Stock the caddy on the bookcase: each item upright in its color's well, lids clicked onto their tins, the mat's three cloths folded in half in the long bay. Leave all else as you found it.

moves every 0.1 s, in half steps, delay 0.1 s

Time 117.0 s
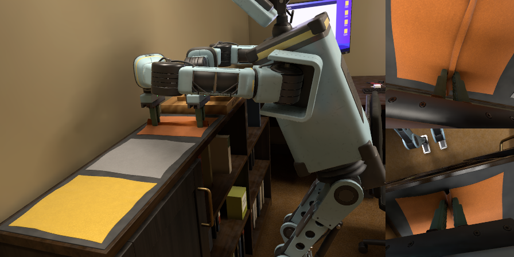C519 R498609560500600500464499407013e524557633 L455610578500600500464500407013e478551504

hold
R500508502502498500497 L500506500
hold
R498506500500500498497 L500506500500500500497
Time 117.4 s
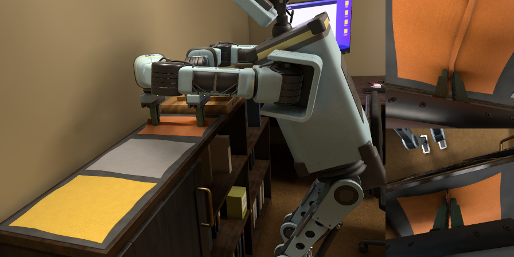C519 R498609560499600500464500407006e524556633 L455610578500600500464500407011e478551504

hold
R498500500500500500505 L498500500
hold
L500502500500500500497
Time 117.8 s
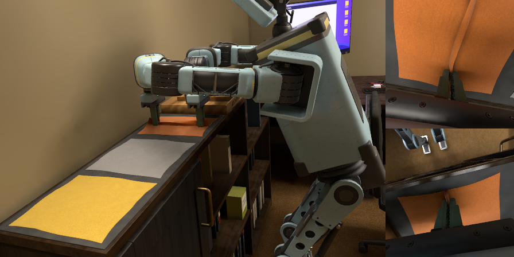C519 R498609560500600500464500407005e524557633 L455610578500600500464500407006e478551504

hold
L500502500500500500505
hold
hold
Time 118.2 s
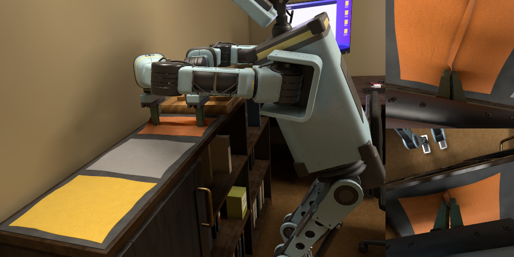C519 R498609560500600500464500407005e524557633 L455610578500600500464500407004e478551504

R500502500500500500495 L500502500500500500495
hold
hold
hold
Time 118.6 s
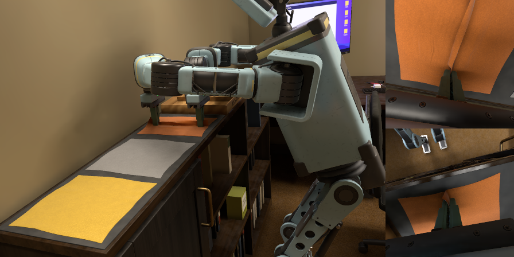C519 R498609560500600500464500407002e524557633 L455610578500600500464500407002e478551504

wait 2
R500490500 L500490500
R500476500 L500476500
R500458500 L498456502
R500446500 L500446502
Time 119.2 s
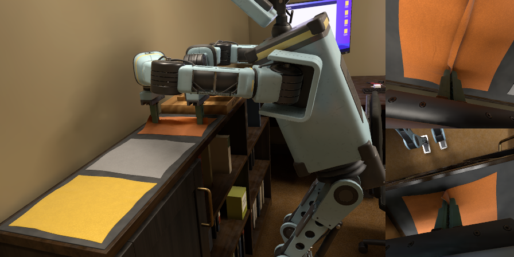C519 R498604560500600500464500407002e524554633 L455605578500600500464500407002e478549504

R500438500 L500440500
R500438500 L500438500
R500438500 L500438500e508468503
R500440500 L500438500e509468505
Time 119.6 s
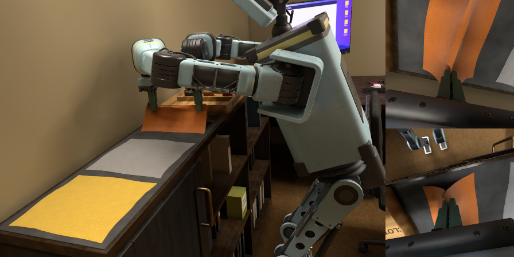C519 R498590561500600500464500407002e525547632 L455592578500600500464500407002e479543505

R500438500 L500438500e509466509
R500438502e513446492 L500440502
R503438510502500498500e518438498 L503440510502500498500
R507444521504500498500e521440506 L508444519504500498500e503486512
